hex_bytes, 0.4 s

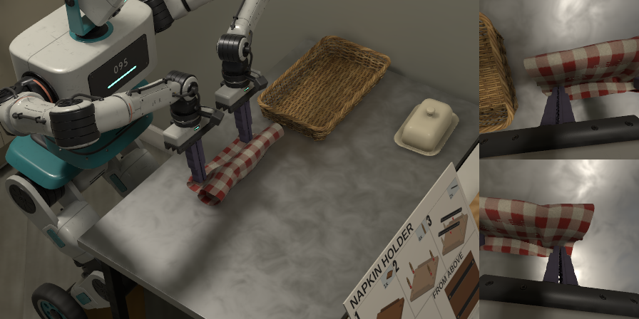R -116 1332 1336, 11 99 -9, -62 0 -79, 3. L -3 1332 1476, 11 99 -9, -61 0 -79, 2. Base. Camera 1355, -1 69 72, 100 1 0

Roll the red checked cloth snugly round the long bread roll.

7FB8067878037F3802C6C8097FA7227F67FF80DC70800800800
